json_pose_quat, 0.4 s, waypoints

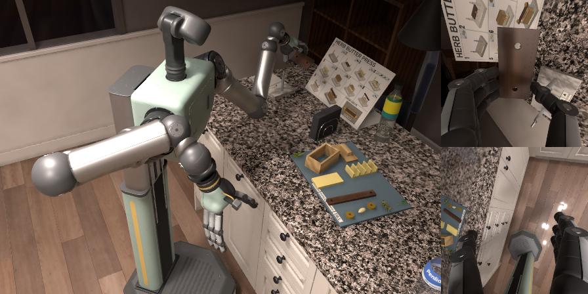R 380 -385 340, 43 8 -90, -38 -89 -26, 126, tips 0 -75 145, 23 74 147, 0 74 147, -23 74 147. L 327 797 243, 39 56 -73, -45 -58 -68, 52, tips 0 36 145, 23 -34 146, 0 -33 146, -23 -33 146. Base. Camera 571 -1083 1187, -25 73 -63, 94 33 1
{"right": {"position": [0.380, -0.385, 0.340], "rotation": [0.091, -0.949, 0.222, -0.203], "gripper": 0.126, "thumb": [0.000, -0.075, 0.145], "index": [0.023, 0.074, 0.147], "middle": [0.000, 0.074, 0.147], "ring": [-0.023, 0.074, 0.147]}, "left": {"position": [0.327, 0.797, 0.243], "rotation": [0.352, -0.882, 0.297, -0.102], "gripper": 0.052, "thumb": [0.000, 0.036, 0.145], "index": [0.023, -0.034, 0.146], "middle": [0.000, -0.033, 0.146], "ring": [-0.023, -0.033, 0.146]}, "base": [0.000, 0.000, 0.000]}

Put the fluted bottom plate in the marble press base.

{"right": {"position": [0.380, -0.384, 0.340], "rotation": [0.091, -0.949, 0.222, -0.204]}, "left": {"position": [0.247, 0.883, 0.207], "rotation": [0.143, -0.934, 0.328, -0.022], "gripper": 0.037, "thumb": [0.000, 0.028, 0.144], "index": [0.023, -0.030, 0.146], "middle": [0.000, -0.030, 0.146], "ring": [-0.023, -0.029, 0.146]}}
